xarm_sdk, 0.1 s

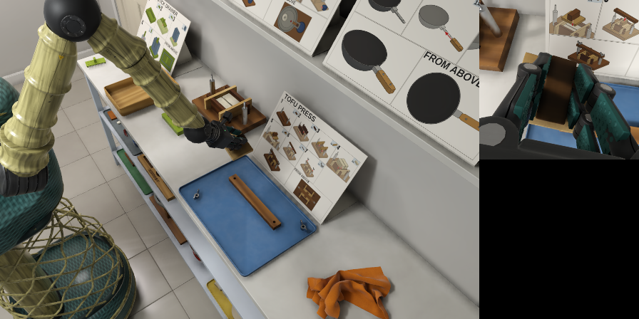R 715 -422 198, 72 5 -69, -14 -96 -23, 29. Base. Camera 69 -1203 1187, 44 52 -73, 76 -65 -1
arm.set_servo_cartesian([715.4, -421.8, 198.1, -161.8, -43.7, -21.1])
arm.set_gripper_position(223)
base.move(0.0, 0.0, 0.0)

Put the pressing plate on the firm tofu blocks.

arm.set_servo_cartesian([743.4, -378.9, 211.8, -157.8, -40.0, -19.3])
arm.set_gripper_position(0)
